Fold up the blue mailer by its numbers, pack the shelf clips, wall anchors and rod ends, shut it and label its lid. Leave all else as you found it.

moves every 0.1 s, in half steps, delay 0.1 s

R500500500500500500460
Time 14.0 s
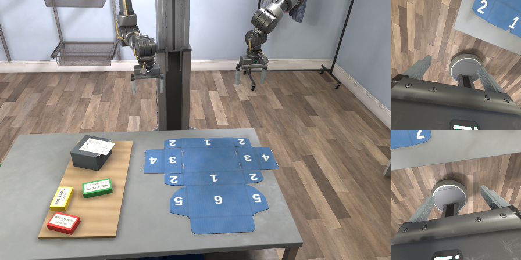C535 R448676572500600500402500479110e418635642 L565666584500600500402500479110e607572620

R511496497494498499460 L475502480496506500500
R529488488484494496460 L436508446491514500500
R552478482472488492460 L403512419488520501500
R574468480463484489460 L391514411487522500500
R592460485457480487460 L393512412485522499500e407512437
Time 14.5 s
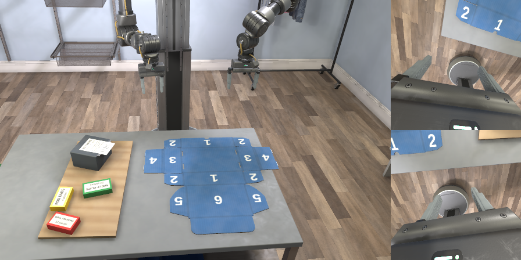C535 R457673569504599484404500473065e415635643 L549668571499600493400499491110e594576610

R609452494454478480460 L393512412485522499500e402508441
R617448510458474478460 L398510415484522501500e403506449
R620448521460474477464 L398512419486522501500e403508458
R613452526465472477500 L406512421487520500500e402504462
R600456528467470476500e449446360 L407512424487520500500
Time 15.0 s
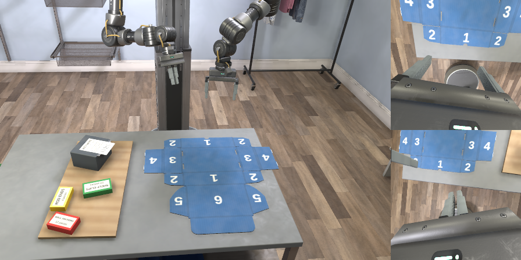C535 R485661571526585454411502454000e400630625 L524671551497598482400499509110e570577598

R591460530472466476500e471434358 L416510428487518500500
R588460540474456473500 L445504455491512500500
R594458554473442470500e491454427 L478500482
R585470574477430474500e486470459
R567486587486424484500e487468461 L504498502
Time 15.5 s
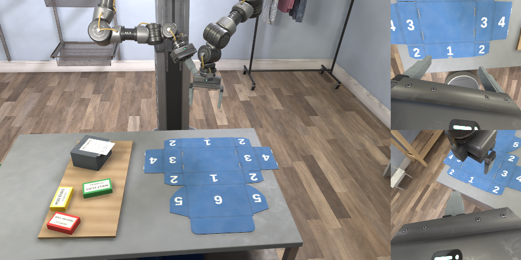C535 R506652582562564455438505422000e395617600 L513673541496597477402500518110e557578594

R536516591497422501500e491460448
R503540585507428517500e509448432
R464564567513438539500
R434574549517450559500
R407574521515466574500
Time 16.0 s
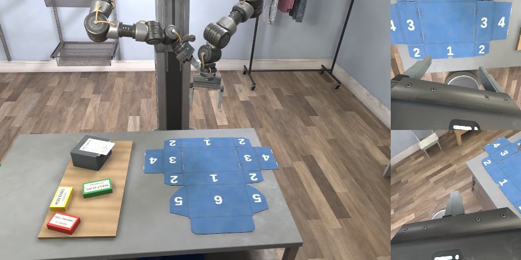C535 R505662601563578496488505401000e399605585 L513673541496597477402500518110e557578594

R389568496509480582500
R389550475503496576500e600434444
R401530466498504567500e596430451
R420514467496508554500e585432459
R442506472495508540500e569444473
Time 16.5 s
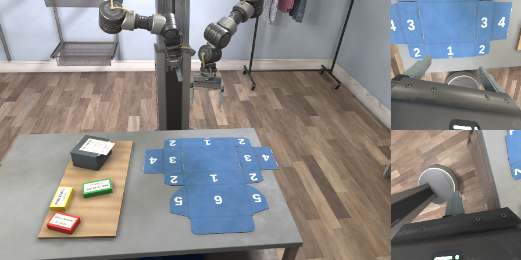C535 R481673597511599502491503400000e420590572 L513673541496597476402500518110e557578594

R466502482496506525500e544464485
hold
hold
hold
hold
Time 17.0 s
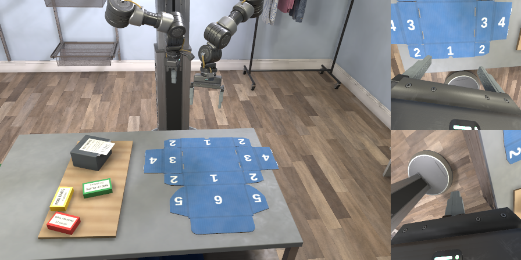C535 R477673595500600500488500401000e425585570 L513673541496597476402500518110e557578594

B506500502
R500500500 B518500506
B533500512
B546501517
R504504488 B555501520
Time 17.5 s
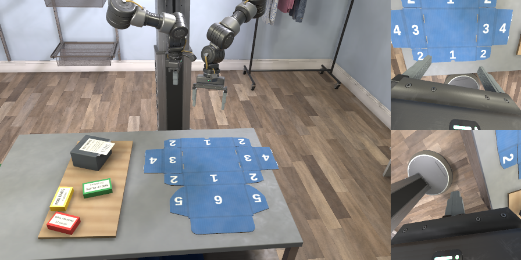C535 R481673585500600500491500400000e431585557 L519672532497597476401500515110e562578585

B559501520
B561501520
B557501521
B551501518
B541501514
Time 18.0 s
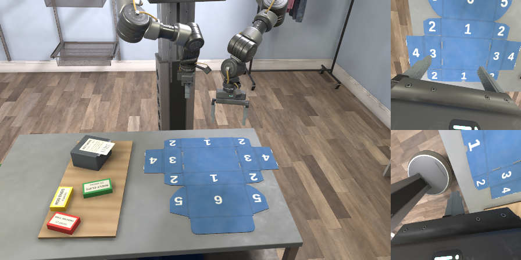C535 R496674555500600501498501400000e447585526 L538673505498597476400500508110e576578563

B529500510
B514500504
hold
hold
hold
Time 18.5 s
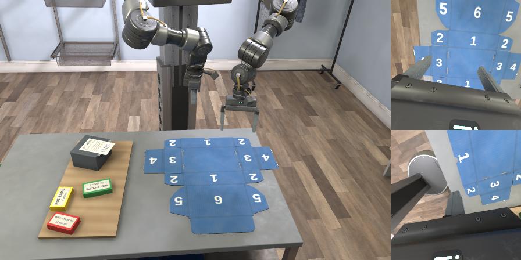C535 R500673549500600500500500400000e452585518 L542673499499597476400500506110e580578557

hold
hold
hold
hold
hold
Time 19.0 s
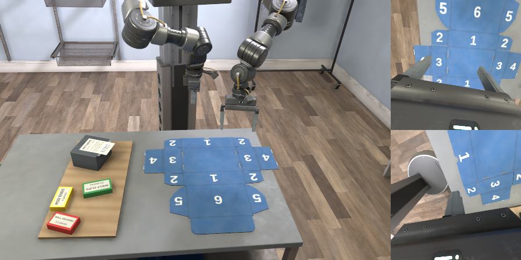C535 R500674548500600501500501400000e452585518 L543673499499597476400500506110e580578557

hold
hold
hold
R501506498 L501506498
R500516500e500516500 L500516500e500516500
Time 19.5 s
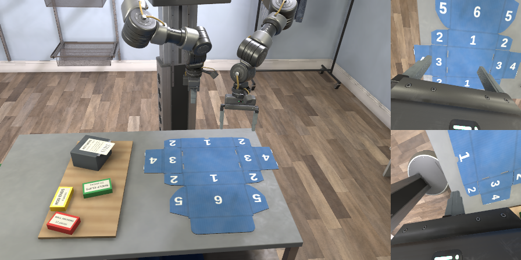C535 R500674548500600500500500400000e452585518 L543673499499597476400500506110e580578557

R499530502e500532500 L499530502e500532500
R499544502e500544500 L499544502e500546500
R500554500e499550502 L500554500e497550501
R500556500e499552502 L500556500e497552501
R500552500e499550502 L500552500e497550501
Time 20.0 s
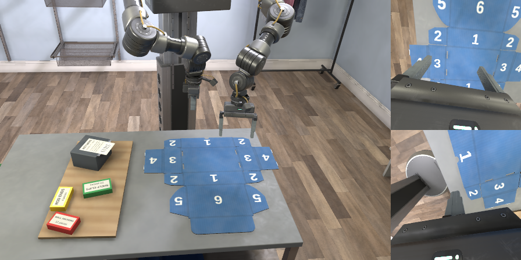C535 R500685549500600500500500400000e452596518 L542684499499597476400500506110e579588557

R500544500e500546500 L500544500e500546500
R500546500e500546500 L500546500e500546500
R500546500e500546500 L500546500e502546501
R500546500e500546500 L502548501e500548500
R500542500e500544500 L500544500e502544501
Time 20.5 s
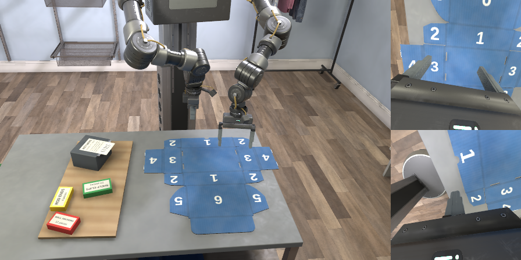C535 R500696549500600500500500400000e452607518 L542696499499597476400500506110e579600558

R500544500e500544500 L500544500e500544500
R500544500e500544500 L499542502e500544500
R500542500e500544500 L499542502e500544500
R500542500e500544500 L500542500e503542499
R500536500e500540496 L500536500e505540498
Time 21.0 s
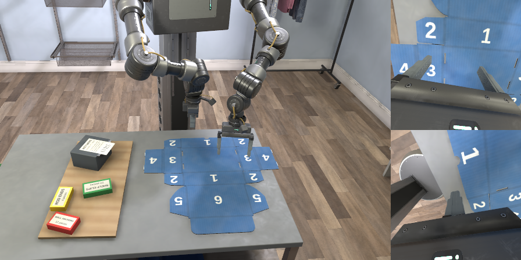C535 R500707549500600500500500400000e452618518 L542706499499597476400500506110e579611558

R500524500e500528496 L500522500e505528498
hold
hold
R499500502 L500500500
hold
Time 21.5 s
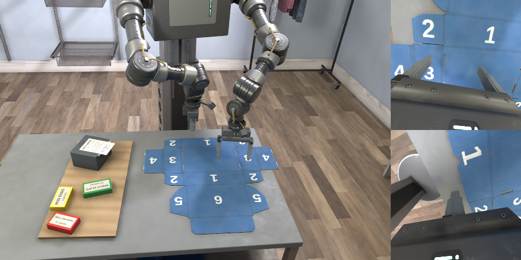C535 R500710549500600500500500400000e452622518 L542709499499597476400500506110e580614557

hold
R503510499 L503518499
R504516497e509500500 L504534497
R504514497e510496498 L503540499
L501534498
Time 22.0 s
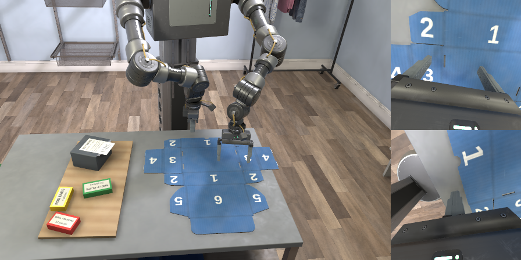C535 R501712548500600500500500400000e453622518 L543714499499597476400500506110e578617558

L501528498
L500526500
L499522502
hold
hold
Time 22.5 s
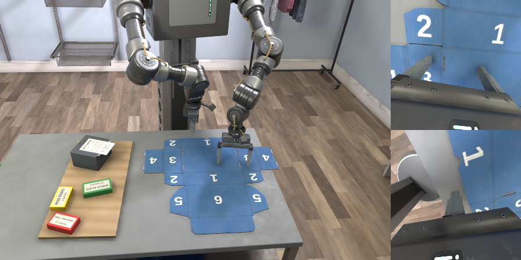C535 R501712549500600500500500400000e453622518 L543717499498597475400500506110e576619558

hold
hold
hold
R502502496
R503502495
hold
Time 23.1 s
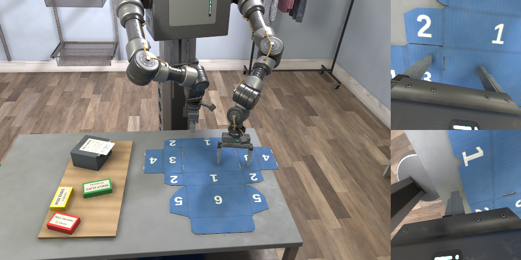C535 R501712549500600500500500400000e453622518 L543717499498597476400500506110e576619558

hold
hold
R501520494 L499524502
R500534491
R499536493
R502522492
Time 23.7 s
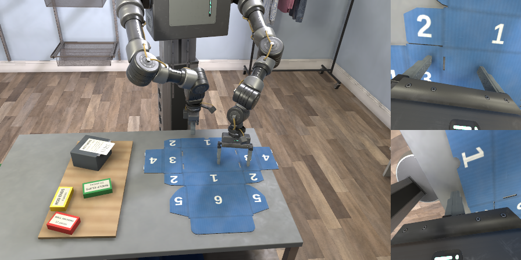C535 R501716548500600500500500400000e452624519 L543717499498597476400500506110e576619558

R502510488
R503504481499500497500
R501502480499500484500
R502502488500500470500
R498500490498498461500
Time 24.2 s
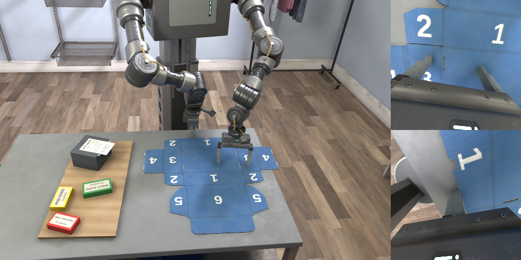C535 R501718546506600500500500400000e445625518 L543717499498597476400500506110e576619558

R499498488495494461500
R498498487489486474500
R499496488479478489500
R501492489471482498500
R502484488467488498500e519496499
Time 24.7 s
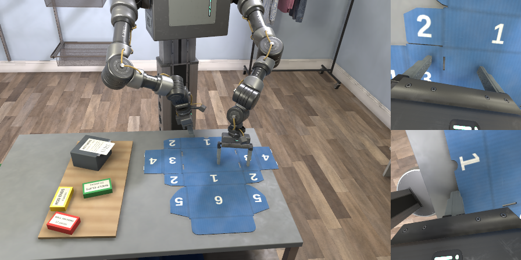C535 R501717545528596493511490401000e430627518 L543717499499597476400500505110e576619558

R502474483470496498500
R505466478476498499500
R504462471485500499500
R507462461494502499500
R508460441504508502500
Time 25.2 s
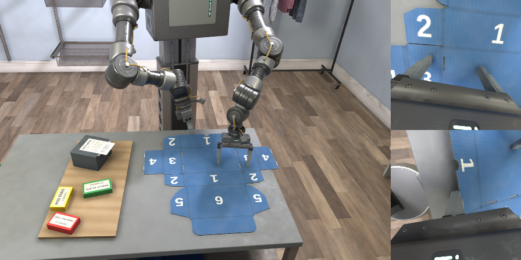C535 R500710542529593476514472405000e433624516 L543717498499597475400500505110e576619558

R513462421510514507500
R515478404515512515500
R514502401519508519500e524454481
R509524405521506520500e531470489
R506542415523504521500e542484497
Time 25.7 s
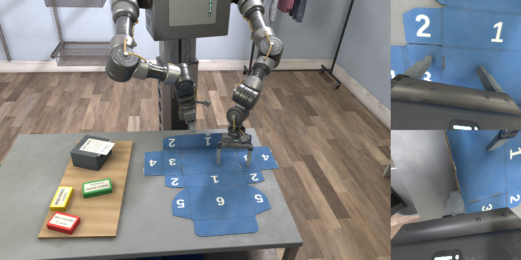C535 R503704524518597486509484402000e438613511 L543717498499597475400500504110e576619558

R505558435522502518500e545508508
R503564452520502513500
R502548471512502507500
R499536481
R497506496501500498500
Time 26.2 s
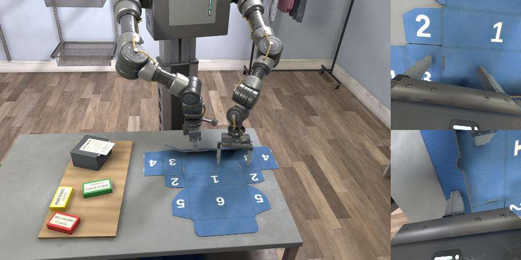C535 R504711514508600501508500400000e445614513 L543716498499596474400500505110e575619558

R495476513500500496500
R494458537
R493448555499500502500
R496442559499500511500e531462492
R499442545499500520500e562440490
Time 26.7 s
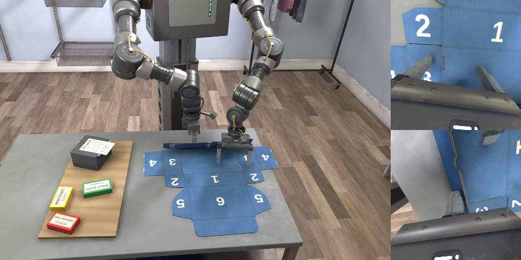C535 R503703523509600501508500400000e443610510 L543717498499597475400500505110e576619558

R501460523500500518500e556448493
Re530474498
hold
hold
hold
